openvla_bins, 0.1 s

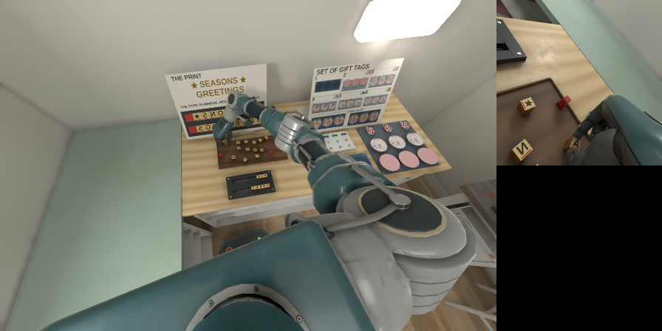R -115 -112 820, 1 44 90, -81 53 -25, 6, tips 15 31 125, 16 59 126, 6 44 74, -10 40 66, -21 39 59. Base. Head -20 64. Camera 1521, 0 -43 -90

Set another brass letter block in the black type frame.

128 126 124 128 129 128 0 129 132 127 129 125 126 128 129 127 128 128 127 128 128 127 128 128 128 128 128
